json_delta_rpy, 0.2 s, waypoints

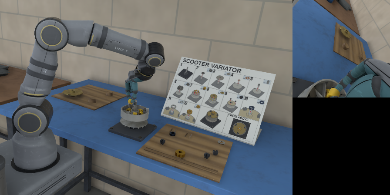R 348 -183 137, 0 -1 -100, 50 87 -1, 3, tips 13 28 104, 14 50 105, 6 38 52. Base. Camera -437 -614 456, 86 40 -32, 45 -89 9

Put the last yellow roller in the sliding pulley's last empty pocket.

{"arm": {"position": {"x": -0.6, "y": 5.9, "z": -33.1}, "rotation": {"roll": 0.3, "pitch": 0.3, "yaw": 0.6}, "grip": 0.00, "thumb": {"thumb_x": 1.0, "thumb_y": 9.6, "thumb_z": -3.3}, "index": {"index_x": 1.1, "index_y": -8.4, "index_z": -2.9}, "middle": {"middle_x": 0.0, "middle_y": 0.0, "middle_z": -0.1}}, "base": {"forward": 0.1, "left": -0.2, "turn_left": 0.0}}
